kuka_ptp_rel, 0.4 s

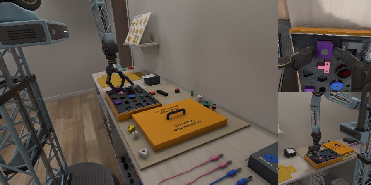R joints -59 64 -12 119 108 10 -64, 395 368 847, 2 0 -100, 99 16 2, 34, tips 0 -30 176, 30 114 165, 0 28 179, -30 114 165. Torso joints 759. Base. Camera 353 -745 1242, 17 91 -39, 97 -22 -9

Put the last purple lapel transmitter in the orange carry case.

PTP_REL {A1 -1.32, A2 1.82, A3 -1.19, A4 -0.90, A5 1.88, A6 1.41, A7 -0.81}
GRIP(36.2)
SET_thumb({thumb_x 0.0, thumb_y -4.5, thumb_z 0.7})
SET_index({index_x 0.0, index_y 0.6, index_z 0.2})
SET_middle({middle_x 0.0, middle_y 6.4, middle_z 1.2})
